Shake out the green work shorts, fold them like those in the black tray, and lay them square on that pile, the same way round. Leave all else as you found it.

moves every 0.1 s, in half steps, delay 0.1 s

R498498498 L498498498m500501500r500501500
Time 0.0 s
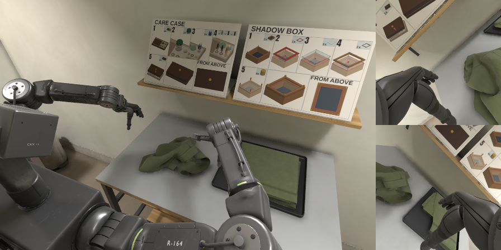C537 R528634383500600500541500591081t513490603i518589604m503590605r489590602l476588586e522593286 L437639444500600500459500409081t513510603i518411604m503410605r489410602l476412586e351587417

L507502491t500499500i500501500l500501500
L525506477502500498500
L543514463504500499500t500494502i500504501m500503500r500502500l500501501
L554518454506500497500t500498501i500502501m500503500r500503500l500501501
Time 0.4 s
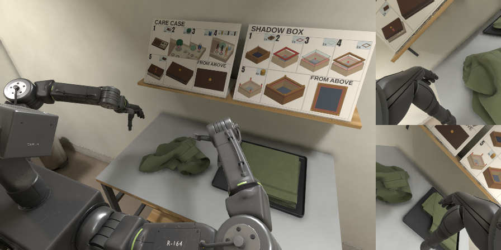C537 R528634383500600500541500591081t513490603i518589604m503590605r489590602l476588586e522593286 L441640441500600501459501409081t513508604i518413605m503412605r490411602l476413586e355587417

L561524449506500497500
L565530446506500497500t500499500i500501500r500501500l500499500e574490491
R496498499 L568538444506500497500t500496501i500502500m500501500r500502500l500502501e584488487
L570546442506500497500t500484503i500508502m500504501r500505500l500504502e589494485
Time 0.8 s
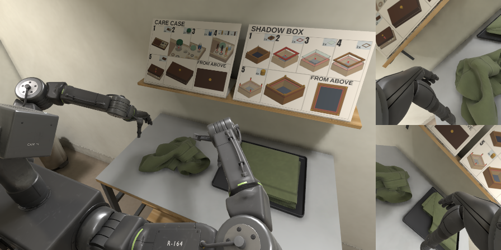C537 R528634383500600500541500591081t513490603i518589604m503590605r489590602l476588586e522593286 L452645433502600505459505409079t513506605i518415605m503414605r490414602l477414587e367586416

L570552442507500495500t500497500i500503500m500505500e590506487
L568558444507500495500t500495501i500504501m500502500r500505500l500503501
L563562448507500495500t500485501i500509501m500504500
L556568453506500497500t500502499i500501499m500504500r500503500l500501500
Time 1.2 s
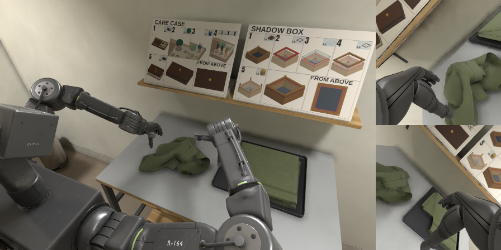C537 R528634383500600500541500591081t513490603i518589604m503590605r489590602l476588586e522593286 L464654424504600508459509409064t513496607i518422607m503418605r490420602l477422590e381587413

L548570458t500506498m500505500r500503500l499501500
L541568463504502497500t500510497i500497498m500504499r500503500l499500500
L534564470504502497500t500503499i500502500m500504500r500504500l499500500e560536487
L530562474504500497500t500498499i500504500e549540492
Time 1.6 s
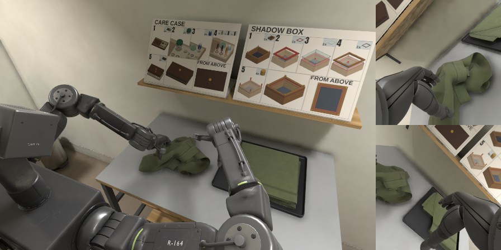C537 R528634383500600500541500591081t513490603i518589604m503590605r489590602l476588586e522593286 L471665417505599511459512410065t513500605i518423605m504424605r490424602l477425592e393594412

L521548480t500496500e537538497
L512528487502500498500t500496500
Lt500490500i500505500m500503499
Lt500499500i500500499m500500499
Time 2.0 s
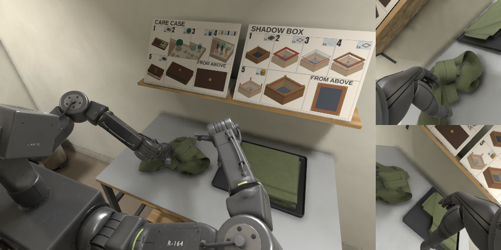C537 R528634383500600500541500591081t513490603i518589604m503590605r489590602l476588586e522593286 L475672415506599513459514410056t513495605i518427605m504426605r490425602l477426592e398598411

Li500499500m500499500
hold
hold
hold
L496498499
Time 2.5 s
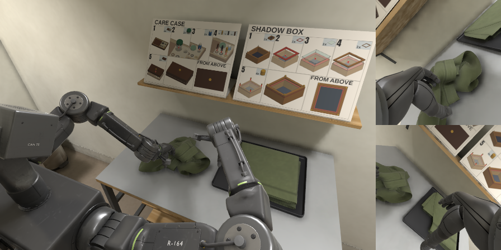C537 R528634383500600500541500591081t513490603i518589604m503590605r489590602l476588586e522593286 L474672415506599513459514410058t513495605i518426605m504425605r490426602l477425592e398598411

L494496499
hold
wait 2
L498502500l500499500
L496518499498504500500t500497500i500502500m500501500
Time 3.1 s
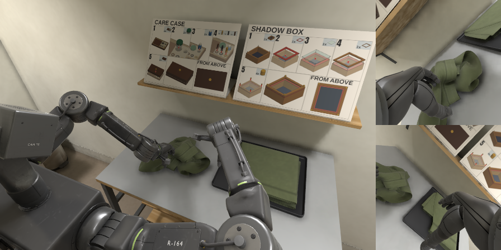C537 R528634383500600500541500591081t513490603i518589604m503590605r489590602l476588586e522593286 L474672415506599513459514410058t513495605i518426605m504425605r490426602l477425592e397598412

L492536501496510501500t500491500i500505500m500503500r500501500
L490552503496516501500t500497500i500502500m500501500
L489560505496520503500t500490499i500506500m500504500r500502500l500501500
L491558507494522503500t500503500i500499500m500501500l499500500e487546523
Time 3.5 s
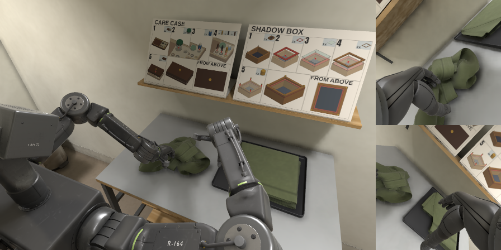C537 R528634383500600500541500591081t513490603i518589604m503590605r489590602l476588586e522593286 L473678415506599511454512412050t513490605i518429605m504427605r490426602l477425592e396602414

L497552510494522503500t500504500l500501500e483554526
L509542525492518503500e483562526
L519532541491514505500e485564522
L521528543493508505500
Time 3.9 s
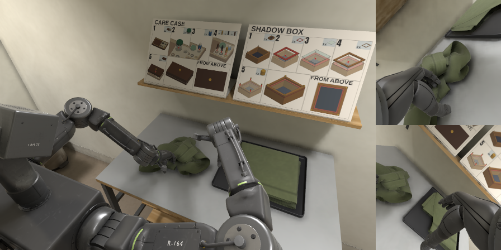C537 R528634383500600500541500591081t513490603i518589604m503590605r489590602l476588586e522593286 L474686418504600506444507418052t513493605i518428605m504428605r490427602l477426592e393611418

L518526535496506503500
L510518519m500499500
hold
hold
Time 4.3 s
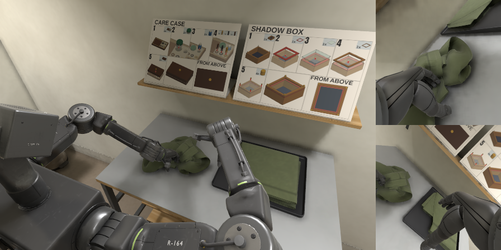C537 R528634383500600500541500591081t513490603i518589604m503590605r489590602l476588586e522593286 L477690423502600503441504419053t513493605i518428605m504428605r490428602l477426592e394616419

Lr499499500
Lr499498500
L498500500498500500500
hold
hold
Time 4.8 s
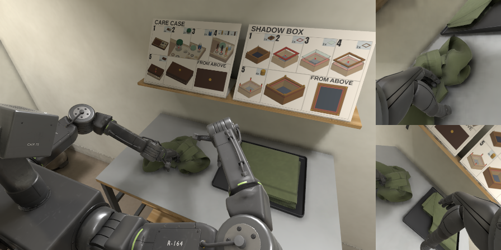C537 R528634383500600500541500591081t513490603i518589604m503590605r489590602l476588586e522593286 L477690423502600503441504420053t513493605i518428605m503428605r489428602l477426592e394616419

hold
L498504500
L498508500m499499500r500498501
L498512500
L498512500
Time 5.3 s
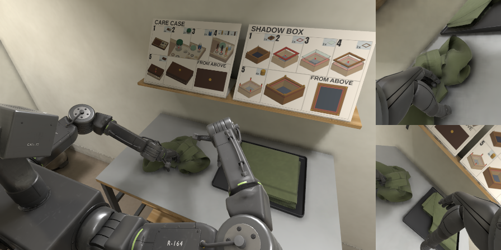C537 R528634383500600500541500591081t513490603i518589604m503590605r489590602l476588586e522593286 L477691423502600503441504420053t513493605i518428605m503428605r489428602l477426592e394617419

hold
Lm500498501r500497500
hold
hold
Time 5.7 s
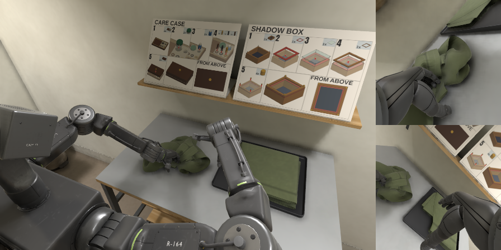C537 R528634382500600500541500591081t513490603i518589604m503590605r489590602l476588586e522593286 L477691423502600504441505420053t513493605i518428605m503428605r489428602l477426592e394617419

Lt500498500i500501500m500500501r500503500l500504500
Lt501486499i500507500m500504500r500506500l500506500
Lt500498500i500501500m500501500r500503500l500502500
Lt501485498i500509499m500505499r500506500l500504500
Lt500503500i500502500m500501501r500502500l500501500
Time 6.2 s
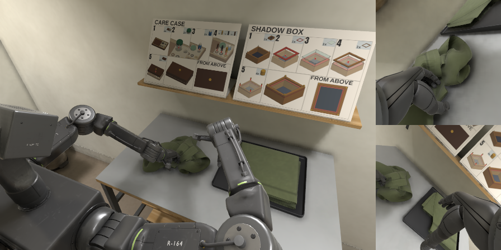C537 R528634383500600500541500591081t513490603i518589604m503590605r489590602l476588586e522593286 L477691424503600504441505420042t513485604i517431605m503431604r490431602l477431592e394617419

L497508496t500498500i500502500m500501501r500505500l500504500
Lt500492499i500506500m500503501r500506500l500504500
L497506496t499501500i500503500r500503500l500501500
Lt500493499i500505500m500503500r500504500l500502500
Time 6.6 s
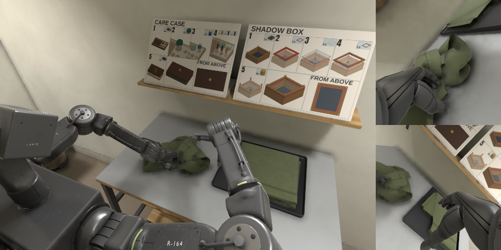C537 R528634383500600500541500591081t513490603i518589604m503590605r489590602l476588586e522593286 L477691423503600504441505420033t513479604i517435605m503434605r490435602l477435592e394617419

Lt500506501i500502500m500502501r500500501l500499500
Lt500502501i500504500m500505501r500503500l500502500
L497506496t500492499i500506499m500503500r500504500l500503500
Lt502477494i500512498m500506499r500505500l500504500
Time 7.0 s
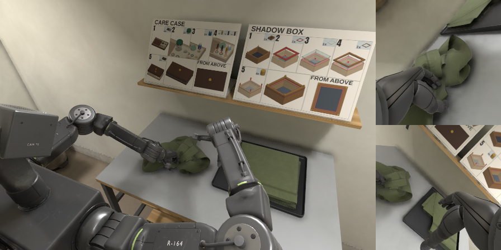C537 R528634383500600500541500591081t513490603i518589604m503590605r489590602l476588586e522593286 L477691423502600504441505420032t513481605i517437605m503436605r490437602l477436592e394617419

Lt502473490i500514497m500507498r500505500l500504500
Lt503476489i500515496m500509498r500505500l500504500
Lt501490496i500508498r500505500l500504500
Lt501493498i500508498m500506500r500505500l500504500
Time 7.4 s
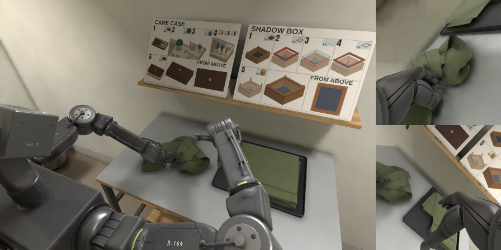C537 R528634383500600500541500591081t513490603i518589604m503590605r489590602l476588586e522593286 L477691423502600503441504420001t514459598i517447603m503444603r490442602l477441592e394617419

L499504496t501494498l500504500
Lt502486493i500514496m500506499r500504500l500504500
Lt501487494r500504500
Lt502485492i499515495m501506499r500504500l500503500
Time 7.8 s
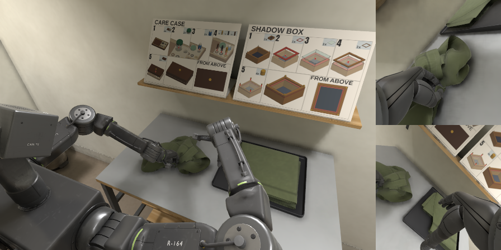C537 R528634383500600500541500591081t513490603i518589604m503590605r489590602l476588586e522593286 L477691423502600503441504420000t515458599i518447605m503447603r490446602l477446592e394617419

Lt503479486i498519492m501508497r500504500l500503500
Lt503476484i499522491m501509497r500504500l500503500
Lt504475482i500523490m500509497
Lt505474481i503524489r500503500
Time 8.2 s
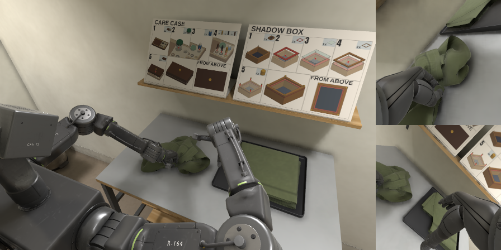C537 R528634383500600500541500591081t513490603i518589604m503590605r489590602l476588586e522593286 L477691423502600503441504420000t514457599i513446605m503450603r489449602l477449592e394617419

Li503525489m501509496r500504500l500502500
Lt504474480i501526488m501509496
Lt503474480r500503500l500502500
hold
Li499527488
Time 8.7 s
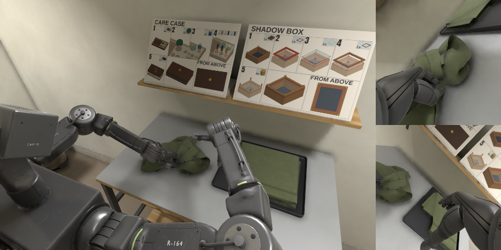C537 R528634383500600500541500591081t513490603i518589604m503590605r489590602l476588586e522593286 L477691423502600503441504420000t517456599i518446605m504452603r489451602l477451592e394617419

hold
Lt503473480
L498506498t502473479m500508496r500502500l500501500
L498498498
L497484496t502473479i498528487m500509496r500502500
L493470495500502500500
L491456495500504500500r500502500
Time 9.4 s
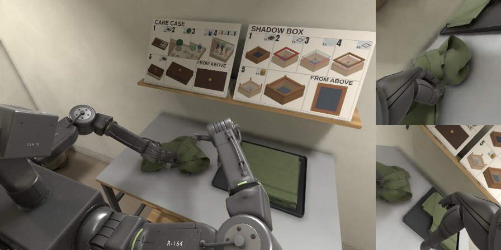C537 R528634383500600500541500591081t513490603i518589604m503590605r489590602l476588586e522593286 L477690423502600503441504420000t517456599i518446606m503453603r489453602l477452592e394616419

L489450495l500501500
L487444494500504500500t502472479e482464502
L485442492500506500500e480462501
L481440494500510498500e471458502
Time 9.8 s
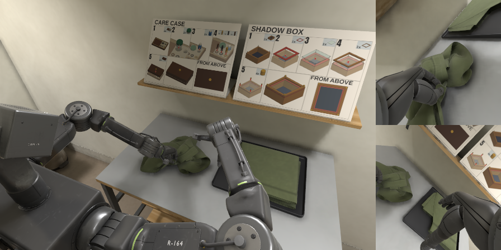C537 R528634383500600500541500591081t513490603i518589604m503590605r489590602l476588586e522593286 L476682422502600503439504421000t517456599i518446606m503453603r489454602l477453592e390611419

L477438493500514498500t502472478i498529487r500501500
L473434492500516498500m501509496
L467430494500518498500
L460430495502518498500i498530486l500501500
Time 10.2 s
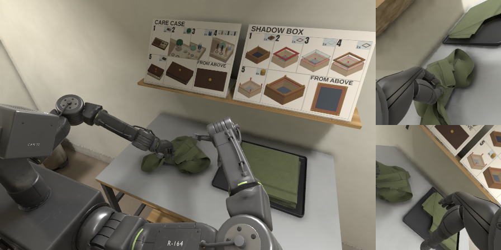C537 R528634383500600500541500591081t513490603i518589604m503590605r489590602l476588586e522593286 L472672421503600503433505426000t517456600i518445606m503453604r489455602l477453592e383604420

L456432494502520498500
L454432496502520498500e437462502
L450436496500518498500e434464500
L448440495500518498500
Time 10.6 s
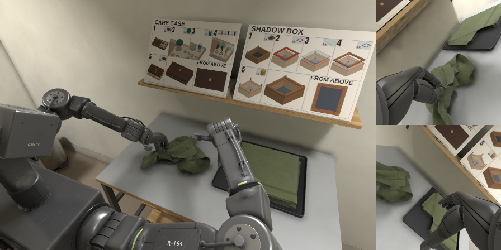C537 R528634383500600500541500591081t513490603i518589604m503590605r489590602l476588586e522593286 L466661420505600504425507434000t517456600i518446606m503453604r489455602l477454592e373598421

L448444495500516498500
L448448497502516500500
L450454498502514500500
L452458498502514500500
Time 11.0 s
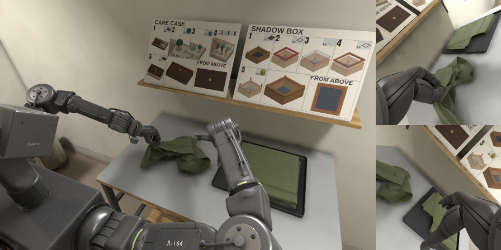C537 R528634383500600500541500591081t513490603i518589604m503590605r489590602l476588586e522593286 L457652420506600505419508441000t517456600i518446606m503453604r489455602l477454592e361594420

L454462498500512498500
L456466498500512498500r500501500
L462472499500510500500
L474482499
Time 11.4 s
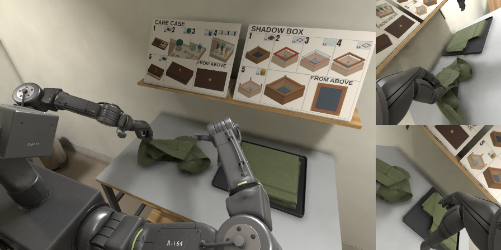C537 R528634383500600500541500591081t513490603i518589604m503590605r489590602l476588586e522593286 L450646420508600505415509447000t518455600i518446606m503453604r489455602l477454592e352593420

hold
hold
hold
hold
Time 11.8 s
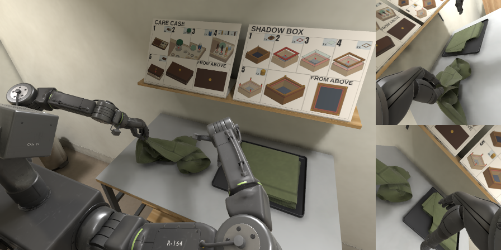C537 R528634383500600500541500591081t513490603i518589604m503590605r489590602l476588586e522593286 L448644420507600505414508449000t518455600i518446606m503453604r489456602l477454592e350593419

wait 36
R496500499
R487506504500498498500t500503501i500498501m500499500r500499500l500499500 L490490499500504498500
R478514511502496498500t500510503i500495502m500497501r500497500l500498501 L484482498500506498500
R467522518502494498500t500503501i500499500m500499500 L476474499500508498500e471494492
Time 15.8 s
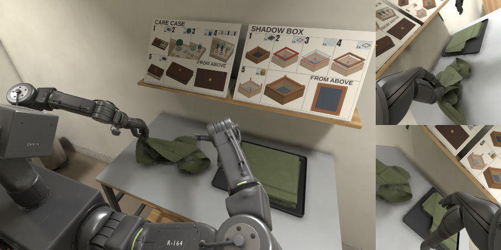C537 R527635383500600500541500591081t513491604i518588605m503589605r489589602l476587586e522592286 L448644420507600505414509450000t518455600i518446606m503453604r489456602l477454592e349593419

R461526521504494501500t500514503i500492502m500495500r500496500l500498501 L472470498500508498500e467492490
R459532525504494499500t500499500i500501500m500499500r500498500l500501500 L470466500500510498500
R454534526504492499500t500500499i500500499m500496500r500496500l500499501 L468464500500512498500
R452538530504492499500m500496500 L466460500500514498500
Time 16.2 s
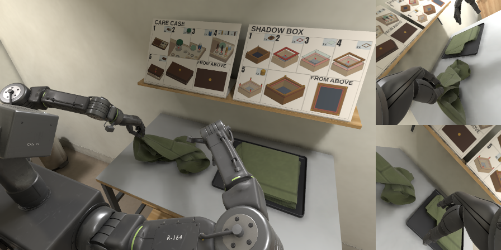C537 R522639387501600502537498593072t512499606i518581607m503586606r490585602l476586587e522590290 L444639420509600504412510454000t518455600i518446606m503453604r489456602l477454592e343592418

R447540534504490499500t500501499i500501499r500495500 L462458499500514498500
R445542533506490499500i500502499m500496500l500497502 L462456499502514496500
R445542533506490499500t500502499i500500498m500496500r500496500l500496502 L460456499502514496500
R448540532506492499500t500502500i500503499m500499500r500499500l500496502 L462456499502514496500
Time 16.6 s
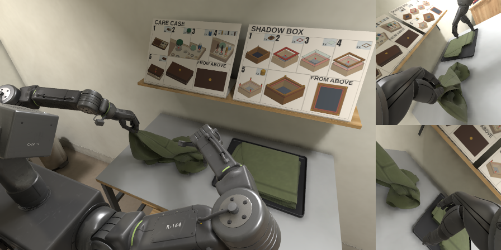C537 R513646393502600504532496595069t513499605i517579607m503581606r490580602l476583588e521587298 L438632420511599504408512461000t518455600i518445606m503453604r489456602l477454592e335593416

R450538530504492499500t501515501i500498500m500496500r500498500l501496502 L464460499500514498500
R454536528504492501500t500502500i500502499m500498500r500498500l500499500 L468462498500512498500
R457534525504492501500t500502500i500497499m500495500r500496500l500496502 L470466498500512498500
R463528523504492501500t500498500i500497500m500499500l500498501 L474468499500510498500
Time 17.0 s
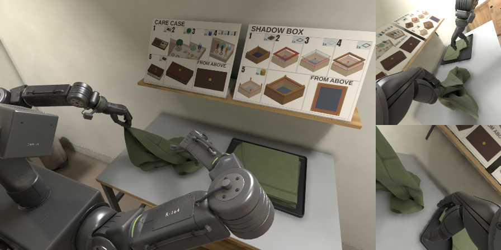C537 R505653398502600506528493596060t513506605i517580606m503577606r490578602l477579590e520585306 L432626420513599504406513469000t518455600i518445606m503454604r489456602l477454592e330595414

R467524520504494499500t500515499i500495501m500496500l500498501 L476472499500508500500
R478516513t500499500i500499500m500499500 L482480498500506500500
R487508504t500497499i500499499
L496496498
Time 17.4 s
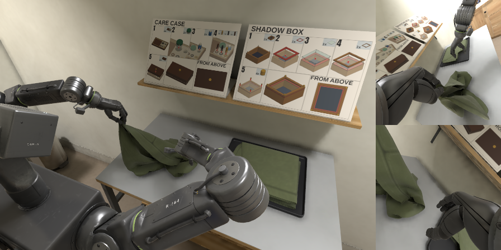C537 R501657402503600508525492596053t513510605i517576606m503574606r490575602l477576591e520585312 L429622420513599504405514473000t518455600i518445606m503454604r489456602l477454592e327595413

Rt500499500i500501500m500499500
Rt500499500i500499500m500500499
Ri500498500
hold
Rm500500501
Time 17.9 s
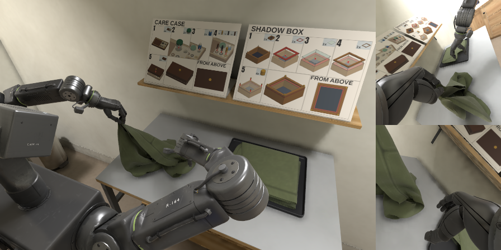C537 R500657402503600508525491596057t513505605i517574605m504574606r490575602l477576591e520585311 L429622420513599504405514473000t518455600i518445606m503454604r489456602l477454592e327595413

Rm500500501
L501500496
R498498498 Le500494498
hold
L498498498
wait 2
